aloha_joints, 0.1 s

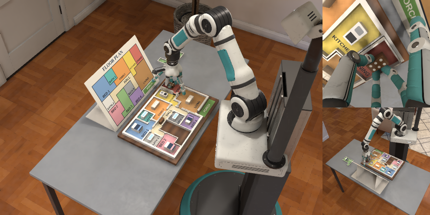R joints 44 36 108 0 37 67, 423 -355 59, -1 1 -100, -37 -93 0, 21, tips 0 -20 146, 96 -31 142, 10 14 146, -11 14 146, -90 -29 145. Torso joints 684. Base. Camera 238 1097 1505, 11 -66 -75, -99 -17 0
[0.775, 0.627, 1.883, 0.000, 0.639, 1.171, 0.13, 0.000, -0.020, 0.146, 0.096, -0.031, 0.142, 0.010, 0.014, 0.146, -0.011, 0.014, 0.146, -0.090, -0.029, 0.145, 0.684, 0.000, 0.000, 0.000]

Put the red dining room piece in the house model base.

[0.775, 0.634, 1.883, 0.000, 0.630, 1.171, 0.04, 0.000, -0.010, 0.141, 0.096, -0.031, 0.142, 0.009, 0.006, 0.143, -0.009, 0.007, 0.143, -0.090, -0.029, 0.145, 0.684, 0.000, 0.000, 0.000]
